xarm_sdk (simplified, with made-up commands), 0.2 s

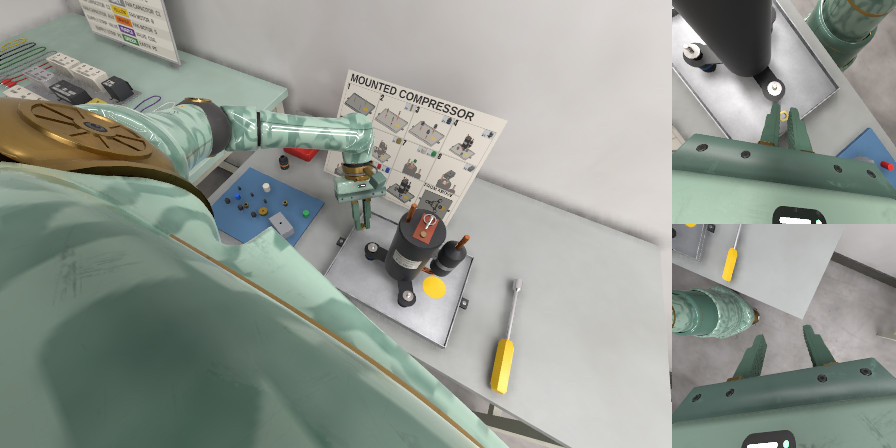R 340 -498 315, 20 25 -95, 77 -64 -1, 52. L 378 233 109, -30 -45 -84, -83 56 0, 12. Base. Head 44 59. Camera 93 47 665, 37 36 -86, 69 -72 0
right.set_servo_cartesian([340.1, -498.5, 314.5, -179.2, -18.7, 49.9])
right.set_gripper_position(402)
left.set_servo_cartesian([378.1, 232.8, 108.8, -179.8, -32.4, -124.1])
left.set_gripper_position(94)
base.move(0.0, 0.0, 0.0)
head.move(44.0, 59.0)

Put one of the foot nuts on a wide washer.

right.set_servo_cartesian([340.2, -498.5, 314.4, -179.2, -18.8, 49.9])
left.set_servo_cartesian([417.7, 199.3, 110.5, -179.2, -32.0, -128.4])
left.set_gripper_position(0)
base.move(0.2, 0.0, 0.0)
head.move(43.9, 59.0)
